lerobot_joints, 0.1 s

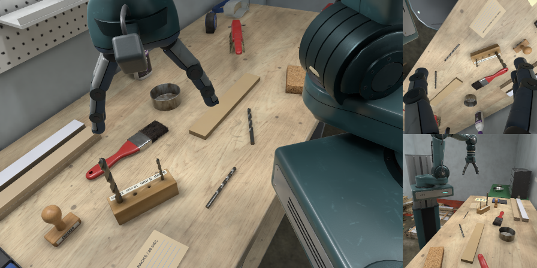R joints -37 -55 -5 110 0 75 2, 165 327 302, 0 0 -100, 0 100 0, 106, tips 0 -63 122, 10 62 123, -10 62 123. Torso joints 799. Camera -100 314 494, 73 -10 -68, -20 -98 -8
{"j1.pos": -37.0, "j2.pos": -54.8, "j3.pos": -5.4, "j4.pos": 109.9, "j5.pos": 0.0, "j6.pos": 75.4, "j7.pos": 1.9, "grip.pos": 100, "thumb_x.pos": 0.0, "thumb_y.pos": -63.4, "thumb_z.pos": 122.3, "index_x.pos": 9.7, "index_y.pos": 62.4, "index_z.pos": 123.3, "middle_x.pos": -9.7, "middle_y.pos": 62.4, "middle_z.pos": 123.3, "t1.pos": 799.4}

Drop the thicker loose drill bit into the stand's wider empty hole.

{"j1.pos": -36.8, "j2.pos": -54.3, "j3.pos": -5.0, "j4.pos": 110.0, "j5.pos": 0.0, "j6.pos": 75.1, "j7.pos": 2.9, "grip.pos": 100, "thumb_x.pos": 0.0, "thumb_y.pos": -58.4, "thumb_z.pos": 122.3, "index_x.pos": 9.7, "index_y.pos": 57.3, "index_z.pos": 123.3, "middle_x.pos": -9.7, "middle_y.pos": 57.3, "middle_z.pos": 123.3, "t1.pos": 799.4}
